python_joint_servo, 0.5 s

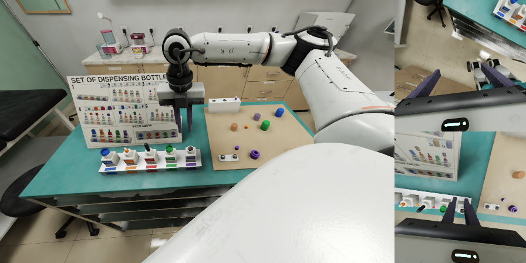R joints 103 48 -95 107 -80 92 -89, 440 -212 141, 0 0 -100, -54 -84 0, 23. L joints 122 71 -90 121 115 -110 55, 330 310 251, 0 0 -100, 0 -100 0, 128. Torso joints 371. Base. Head -36 46. Camera 135 -48 481, 56 -41 -72, -59 -81 0
right.servo_j([1.800, 0.836, -1.652, 1.865, -1.401, 1.612, -1.545])
right.gripper.move(0.023)
left.servo_j([2.123, 1.235, -1.568, 2.106, 2.014, -1.916, 0.952])
left.gripper.move(0.128)
torso.move(0.371)
base.move(0.000, 0.000, 0.000)
head.move(-0.627, 0.803)

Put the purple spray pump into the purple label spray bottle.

right.servo_j([1.811, 1.042, -1.682, 1.721, -1.444, 1.649, -1.895])
left.servo_j([2.122, 1.235, -1.568, 2.107, 2.013, -1.916, 0.952])
